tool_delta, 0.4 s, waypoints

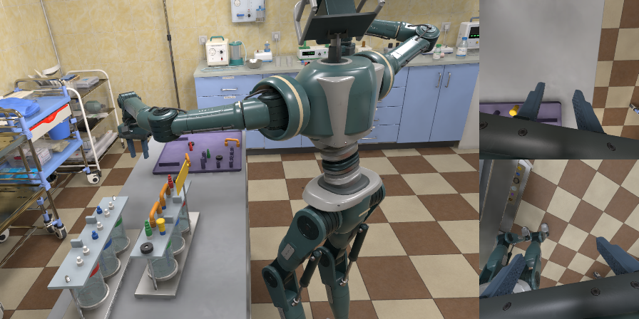R 408 392 1498, 0 100 0, 78 0 63, 110. L -408 575 1188, 0 100 0, -97 0 26, 44. Base. Camera 731, -3 46 89, 100 5 0

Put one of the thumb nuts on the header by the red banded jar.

R500500501 L500500500500500500500 B506497484
